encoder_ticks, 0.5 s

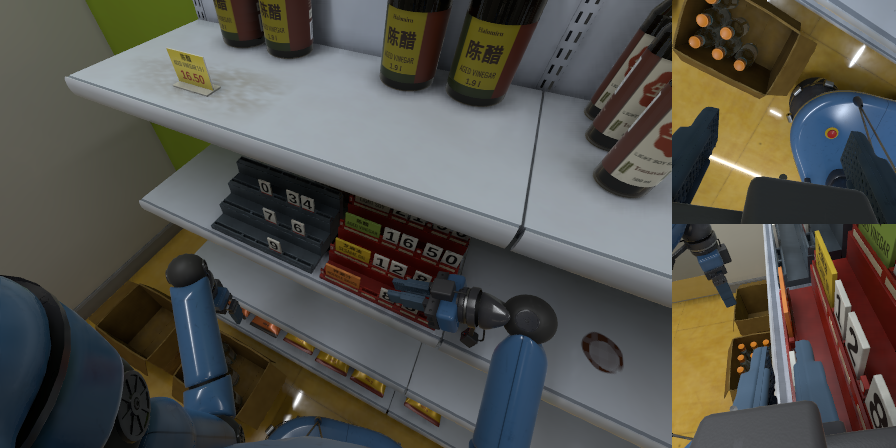R joints 5 -7 133 65 -96 -53, 405 -42 1001, 24 88 -41, 97 -26 0, 19. L joints 32 -5 115 0 -110 -28, 349 386 786, 0 0 -100, 7 -100 0, 94. Torso joints 636. Base. Head 13 51. Camera 104 17 1556, 62 14 -77, 22 -98 0
2104,1972,3556,2786,953,1442,19,2417,1995,3353,2051,796,1724,94,636,0,0,2048,2192,2626

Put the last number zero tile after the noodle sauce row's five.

1896,2089,3517,2645,1044,1593,19,2417,1995,3352,2051,796,1724,94,636,0,0,2048,2192,2626
